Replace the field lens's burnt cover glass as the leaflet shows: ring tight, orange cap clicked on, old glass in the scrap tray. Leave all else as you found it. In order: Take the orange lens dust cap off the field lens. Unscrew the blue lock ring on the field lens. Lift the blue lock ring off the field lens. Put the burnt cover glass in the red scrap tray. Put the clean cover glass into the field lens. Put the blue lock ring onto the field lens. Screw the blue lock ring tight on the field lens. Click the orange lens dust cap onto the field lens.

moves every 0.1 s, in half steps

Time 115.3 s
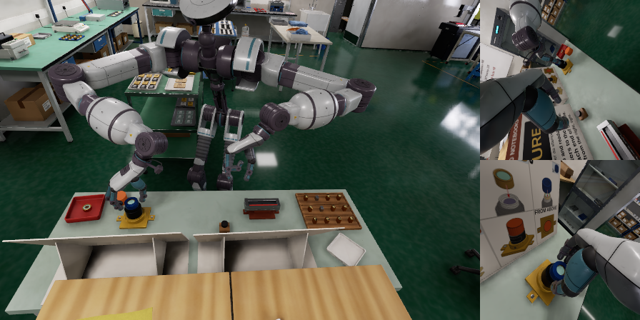C539 R410683404501600499409500458060t519516653i530597654m506597655e343603482 L510655417503590456600500507023t522472654i522412655m509446592e632602496

Rt502493500i500509500m500509500
Ri500505500
Rt501499500
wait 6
R500502500501500502500
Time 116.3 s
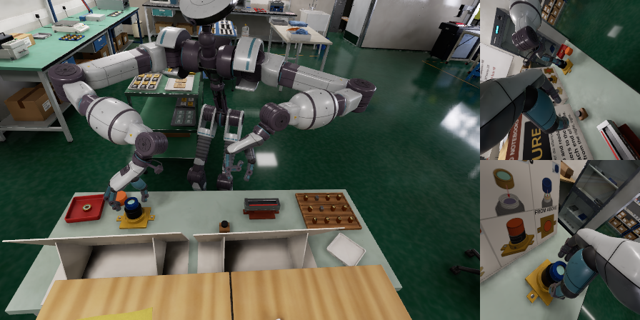C539 R410683404501600499409500458072t521512653i530604654m506604654e343603482 L510655417503590456600500507023t522472654i522412655m509446592e632602496

R502502499501486502500
R502502499501446502500e465480529
R500500500500406500500
R500498503500390497500e422470576
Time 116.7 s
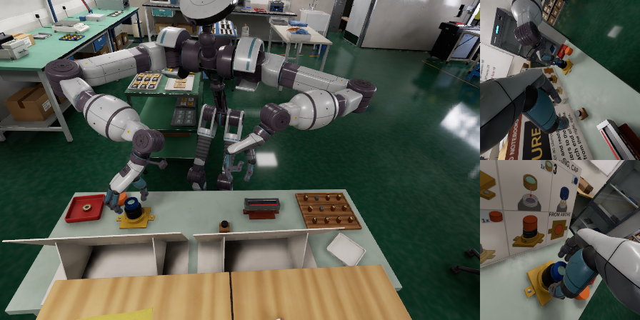C539 R411683404499600501430500428072t521512653i530604654m506604654e337600487 L510655416503590456600501507023t522472654i522412655m509446592e632602496

R499492506499396498500
R500470503500424503500e454466552
R501458504502450509500t500498500i500502500m500502500e478458527
R498456507501462512500e484458519 L503502498
